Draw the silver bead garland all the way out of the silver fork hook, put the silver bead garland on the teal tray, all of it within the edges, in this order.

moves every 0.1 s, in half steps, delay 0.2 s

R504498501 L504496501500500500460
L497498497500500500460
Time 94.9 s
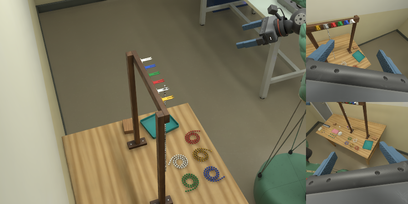C544 R574685694460554426414504550110e667753768 L573695532416545529533499595110e657744420

L483500492500500500460
L462502485500498498460
L442504477498498498461
L423508470499496494500
L413512466498494491500
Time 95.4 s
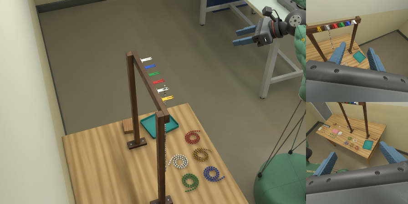C544 R574685694460554426414504550110e667753768 L567696529416546529532499595047e657744420

L410516463499492487500
L408518463497490485500
L410520463498488483500e439482515
R506496501 L410524463497486479500e426486518
L416528463495484474500e421484523
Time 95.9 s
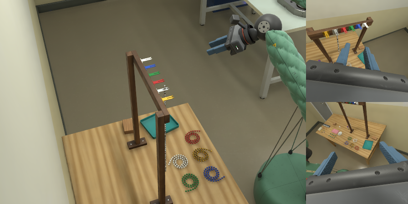C544 R574685694460554426414504550110e667753768 L542701520420556523526497597036e650741422

L422532466496482472500e416490526
L431534470496480470500
L442532475496480470500
L453530479494482470500
L463528483494482472500
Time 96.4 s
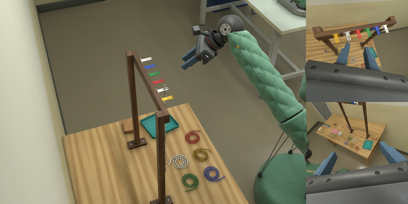C544 R573685694460554426414504550110e668753768 L519711510435575509509496599036e631737428

L474526488495484474500e421522533
L484522490497486479500e442506528
L492514492498488483500e463496520
R508496500 L497510495498492489500e472496516
L500504498499496496500e479500512
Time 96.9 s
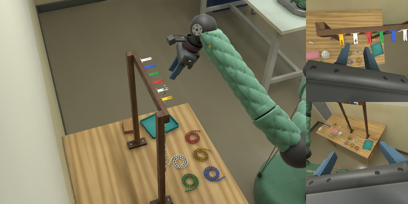C544 R573685694460554426414504550110e668753768 L510719507454589498494499600036e614739435

hold
L504498501500500500500
hold
hold
hold
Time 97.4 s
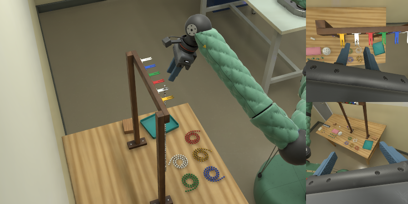C544 R574685694459554426414504550110e668753768 L509720506458591496491500600036e612737436

L508496500
L510492500
L510492500
hold
hold
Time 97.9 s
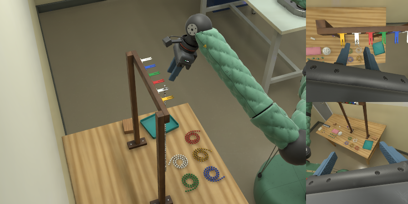C544 R574685694460554426414504550110e668753768 L509719506458591496491500600036e612736436

hold
L500510500e500490502
L494522501e513474499
L490534500e508482500
L485542501
L484542500
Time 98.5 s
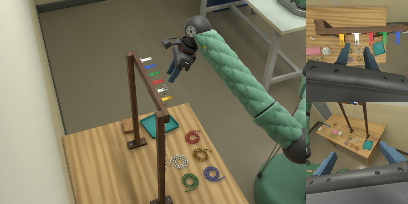C544 R573685694460554426414504550110e668753768 L508722506458591496491500600036e615733435

R502498500 L486536499500500500486
L490524498
L496514499
L502504500
hold
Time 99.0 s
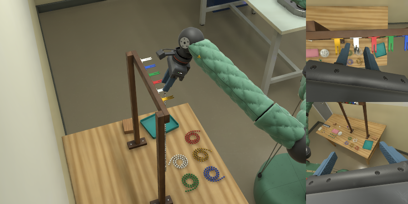C544 R573685694460554426414504550110e668753768 L503733506458591496491500600035e617732435

hold
L504496501500500500478
hold
hold
hold
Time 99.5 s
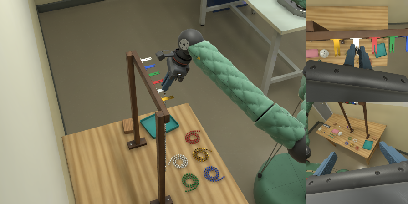C544 R574685694460554426414504550110e668753768 L503734506458591496491500600007e618732434

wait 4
L502498500
hold
hold
L513496505
L523496507
L529496509
L532496511
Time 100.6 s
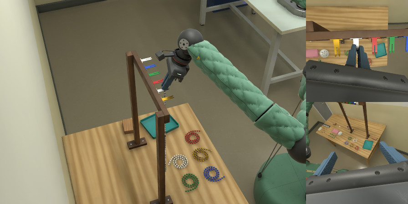C544 R574685694460554426414504550110e668753768 L504734506458591496491500600007e618732434

L533496518
L535496526500502500500
L528496547
L520496564500502500500
L510500556500502500500
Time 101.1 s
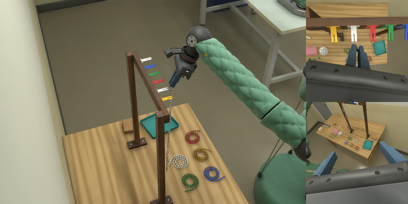C544 R574685694460554426414504550110e668753768 L511734511458591496492500600007e622730433

L506498538500502500500
L503496525500502500500
L503496523
L505496524500502500500
L505496524e441554528
